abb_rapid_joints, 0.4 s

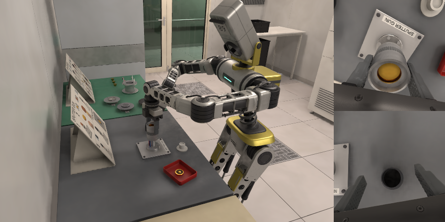R joints 66 56 -79 123 -135 70 58, 467 -177 80, 54 12 -83, 22 -98 0, 87. L joints 88 12 -88 77 -92 91 -96, 486 12 120, 0 0 -100, -33 95 0, 58. Torso joints 432. Base. Camera 680 1051 740, -22 -87 -45, -97 24 0
T_ROB_R: MoveAbsJ [65.6,55.8,-79.3,122.9,-135.0,69.9,58.4], vmax, fine, tool0;
T_ROB_R: g_MoveTo 87.1;
T_ROB_L: MoveAbsJ [88.0,11.8,-88.4,76.6,-92.3,90.8,-96.2], vmax, fine, tool0;
T_ROB_L: g_MoveTo 57.8;
Set_torso [432.1];
Set_base [0.0,0.0,0.0];

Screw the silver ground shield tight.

T_ROB_R: MoveAbsJ [65.6,55.8,-79.3,122.8,-134.9,69.9,58.4], vmax, fine, tool0;
T_ROB_L: MoveAbsJ [88.3,11.9,-88.8,76.5,-91.9,90.4,-148.0], vmax, fine, tool0;
T_ROB_L: g_MoveTo 47.5;
Set_base [-0.1,0.0,0.0];
